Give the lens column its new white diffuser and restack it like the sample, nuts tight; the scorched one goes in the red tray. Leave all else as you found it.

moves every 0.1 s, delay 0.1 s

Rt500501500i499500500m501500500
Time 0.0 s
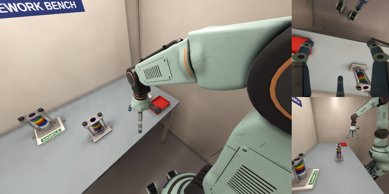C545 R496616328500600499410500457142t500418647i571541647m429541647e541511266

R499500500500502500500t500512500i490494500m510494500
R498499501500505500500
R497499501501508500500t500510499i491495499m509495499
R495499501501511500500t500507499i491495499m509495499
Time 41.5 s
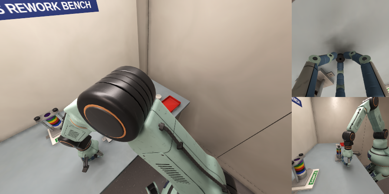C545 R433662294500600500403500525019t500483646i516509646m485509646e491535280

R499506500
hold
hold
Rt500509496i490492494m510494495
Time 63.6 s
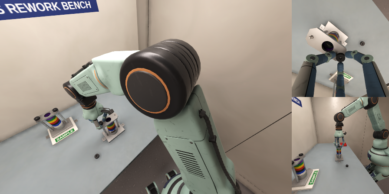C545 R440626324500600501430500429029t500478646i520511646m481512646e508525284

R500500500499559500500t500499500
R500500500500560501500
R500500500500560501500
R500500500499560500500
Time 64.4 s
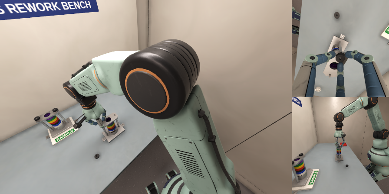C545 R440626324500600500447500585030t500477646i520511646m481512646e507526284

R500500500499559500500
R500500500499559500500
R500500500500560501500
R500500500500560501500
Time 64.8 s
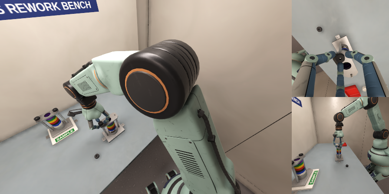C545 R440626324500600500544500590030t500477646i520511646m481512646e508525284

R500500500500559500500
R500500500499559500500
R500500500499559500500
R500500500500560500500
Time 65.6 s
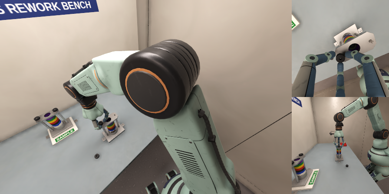C545 R440626324500600500595500470030t500477646i520511646m481512646e507526284

hold
Rt500504500i496498500m503498500
hold
R500500500500498500500t500504500i496498500m503498500
R500500500500494500500t500504500i496498500m504498500
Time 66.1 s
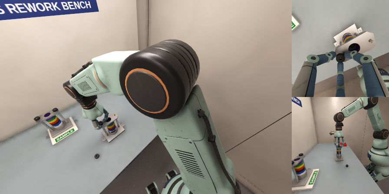C545 R440626324500600500595500470024t500480646i517510646m482510646e507526284

R500500500500474500500t500504500i501500500m501499500
R500500500500452500500t500501500i497498499m503499499
R500501500501443500500t500506497i491494495m509495495
R500501500501440500500t500510495i485490492m515492492
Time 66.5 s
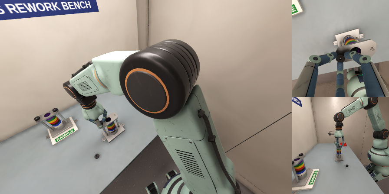C545 R440626324500600500600500508022t500482647i516510647m483509647e507526284

R500500500500441500500t500512494i485490491m517492491
R500500500500440499500
R500500500500441500500
R500500500500441500500
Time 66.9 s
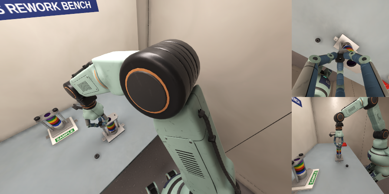C545 R440626324500600500546500589019t500483646i515509646m484509646e508526284

R500499500501440500500
R500500500501440500500
R500500500500441499500
R500499501500441499500
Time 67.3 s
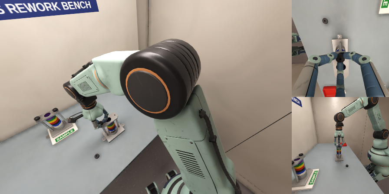C545 R440626324500600500470500595019t500483646i515509646m484509646e508525284

R500500501500441500500
R500500500501440500500
R500499500501440500500
R500500500500441500500
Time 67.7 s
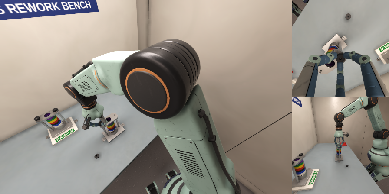C545 R440626324500600500407500536019t500483646i515509646m485509646e508525284

R500500501500441499500
R500499501501441499500
R499500500501441500500
R499500500500441500500
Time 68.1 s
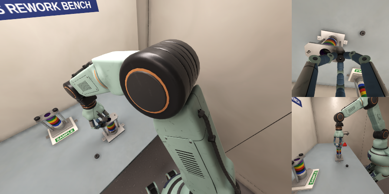C545 R440626324500600500419500441019t500483646i515509646m485509646e508525284

R500499500500440500500
R500500500501441500500
R500500500501441500500
R500499500500441500500
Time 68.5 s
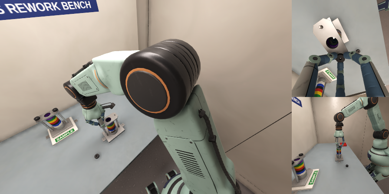C545 R440626324500600500495500400019t500483646i515509646m485509646e508525284

R500500500500440499500
R500500500501444500500
R500499500501464500500
R500500500500487500500
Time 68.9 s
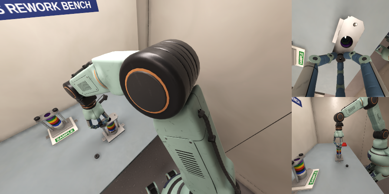C545 R440626324500600500566500425019t500483646i515509646m485509646e508525284

hold
hold
R500500500500501500500t500508496i488494494m511494494
R500500500500506500500t500503498i496498498m504498498
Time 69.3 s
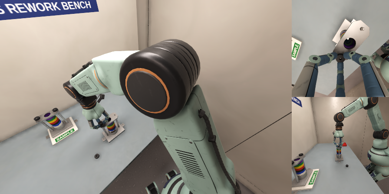C545 R440626324500600500574500433019t500483646i515509646m485509646e508525284

R500500500500527500500t500499500i501500500m499500500
R500500500500548500500t500497500i503502500m497501500
R500500500500557501500t500497500m497501500
R500500500500559501500
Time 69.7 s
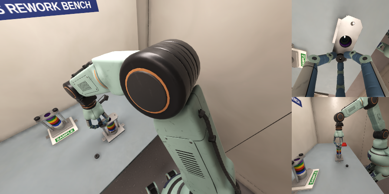C545 R440626324500600500543500410023t500481646i517509646m483510646e508525284

R500500500499560500500
R500500500499560500500t500499500i501501500
R499500500499560500500m499501500
R500500500500560500500t500499500i501501500
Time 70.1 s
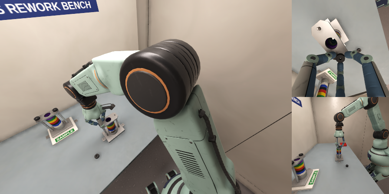C545 R440626324500600500447500415027t500478646i519511646m481511646e508525284

R500500500500560500500t500499501
R500500500500559501500
R500500500499559501500
R500500500499560500500
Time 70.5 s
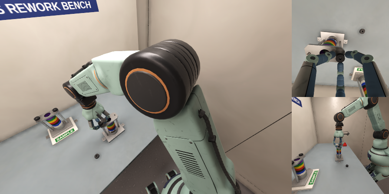C545 R440626324500600500401500489029t500477647i519511646m480512646e508525284

R500500500499559500500
R500500500500559500500
R500500500500560500500
R500500500500559501500
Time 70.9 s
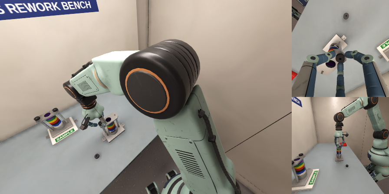C545 R440626324500600500422500563029t500477647i519511646m480512646e508525284

R500500500500560501500
R500499500500560500500
R500500500499559500500
R500500500499559501500
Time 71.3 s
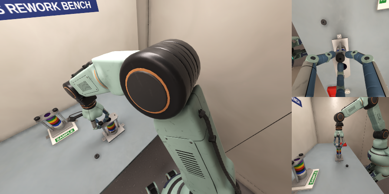C545 R440626324500600500500500600029t500477647i519511646m480512646e507525284

R500500500500560501500
R500500500500559500500
R500500500500560500500
R500500500500560500500
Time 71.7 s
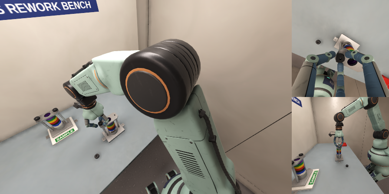C545 R440626324500600500578500563029t500477647i519511646m480512646e507525284

R500500500500560501500
R500500500500556501500
R500500500499534500500
R500500500499512500500
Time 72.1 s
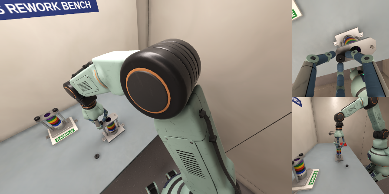C545 R440626324500600500597500474029t500477647i519511646m480512646e508525284

R500500500500502500500
R500500500
hold
Rt500506500i497498501m503498501
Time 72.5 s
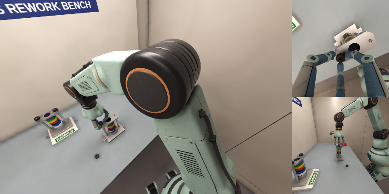C545 R440626324500600500595500470029t500477647i519511646m480512646e508525284

hold
R500500500500499500500t500506500i496498500m504497500
R500500500500498500500t500501500i495497500m505497500
R500500500500494500500t500502499i498499499m502499499
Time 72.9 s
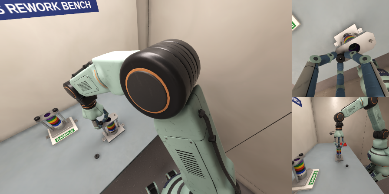C545 R440626324500600500596500471022t500482647i517510647m483510647e508525284

R500500500500474500500t500507497i492495496m508495496
R500500500500453500500t500512494i487492492m514492492
R500500500501443500500t500515493i484490490m518491490
R500500500501441500500
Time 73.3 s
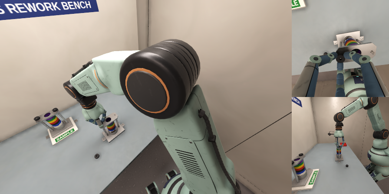C545 R440626324500600500596500530019t500483646i515509646m484509647e508525284

R500499500501440499500
R501500501500440499500t500513494
R500500501500441500500
R500499501500440500500
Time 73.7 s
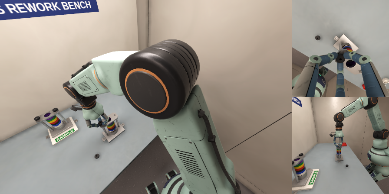C545 R440626324500600500536500593019t500483647i515509646m484509646e508526285

R500499501501441500500
R500500501501441500500
R500499501500440500500
R500499501500441500500
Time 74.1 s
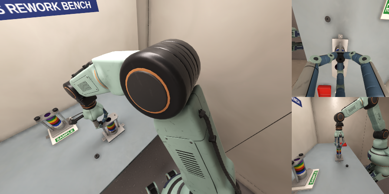C545 R440626324500600500450500586019t500483647i515509646m484509646e508525284

R500500501501441500500
R500499501501440500500
R499499501501441500500
R499500501500440499500
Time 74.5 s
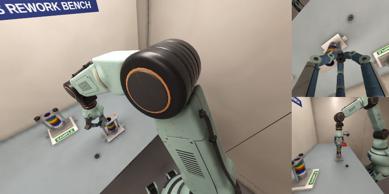C545 R440626324500600500401500515019t500483647i516508646m485509646e508525284

R499500500500440499500m515490491
R499500500501440500500
R500500500501440500500
R500500500500441500500
